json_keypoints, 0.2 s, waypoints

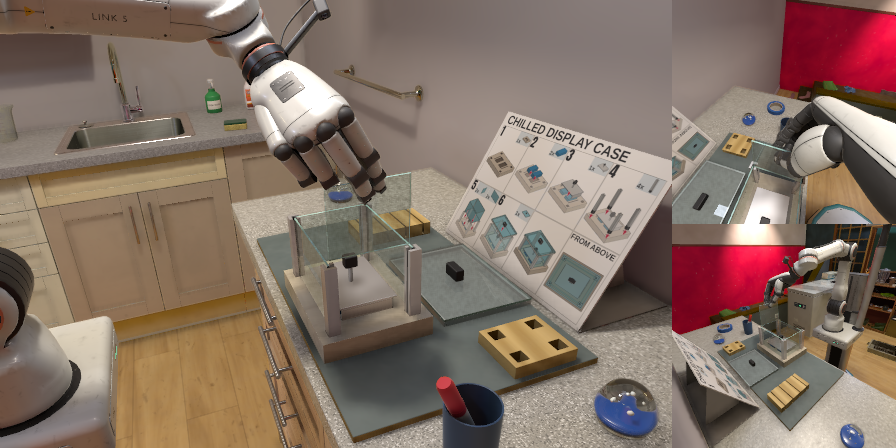R 588 -139 1186, 47 -5 -88, -8 -100 2, 0, tips 21 57 176, 33 75 178, 9 75 178, -15 61 80, -31 60 72. Base. Camera 333 -742 1430, 29 86 -42, 94 -35 -6
{"arm": {"points": [531.8, -132.4, 1292.0, 588.9, -128.6, 1186.0, 587.3, -148.6, 1186.4], "thumb": [20.7, 56.8, 175.7], "index": [32.9, 75.5, 177.7], "middle": [8.8, 75.4, 177.7], "ring": [-14.7, 60.8, 79.5], "little": [-31.3, 59.6, 72.3]}, "base": [0.0, 0.0, 0.000]}

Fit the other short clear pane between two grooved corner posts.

{"arm": {"points": [533.6, -128.9, 1285.7, 589.8, -128.8, 1179.2, 588.8, -148.7, 1180.5], "thumb": [22.6, 76.2, 168.7], "index": [30.7, 65.3, 173.8], "middle": [7.6, 65.9, 173.2], "ring": [-14.3, 60.6, 79.9], "little": [-30.1, 58.6, 72.9]}, "base": [-0.5, -0.2, 0.000]}
